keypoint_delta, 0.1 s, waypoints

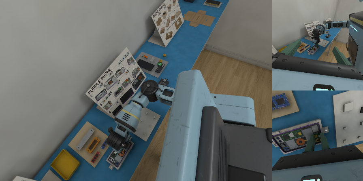R -152 881 133, 6 99 11, 56 -12 82, 20. L -159 572 -273, 1 16 99, 99 16 -4, 110. Base. Camera 1760, -9 87 49, 100 10 0

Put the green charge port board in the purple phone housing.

R500504500503500503498501496 L501499500500500500500501500 B500500500
